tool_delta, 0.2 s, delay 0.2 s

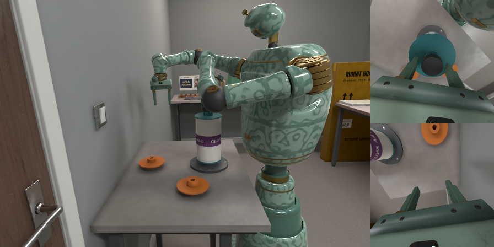R -131 215 1195, 0 100 -1, -100 0 3, 66. L 94 220 1024, 0 100 -1, 39 -1 -92, 66. Base. Camera 504, -1 27 96, 100 4 0

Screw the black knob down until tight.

R500500500 L501500493500500494500 B500500500
